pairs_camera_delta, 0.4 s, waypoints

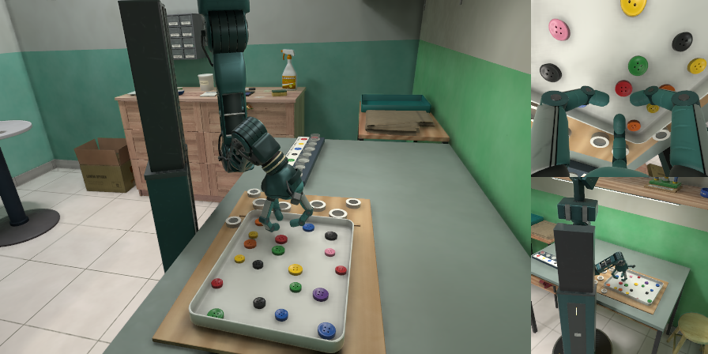R 44 120 843, 4 91 41, -97 -5 22, 33, tips 0 -25 137, 22 13 137, -22 12 137. Base. Camera 509, -4 -91 -41

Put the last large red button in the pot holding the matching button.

position x=-5 y=+18 z=+0 rotation rx=-0.3 ry=+1.9 rz=+1.0 grip=+1 thumb thumb_x=+0 thumb_y=+0 thumb_z=+0 index index_x=+0 index_y=+0 index_z=+0 middle middle_x=+0 middle_y=+0 middle_z=+0 | base forward=+0 left=+0 turn_left=+0.0
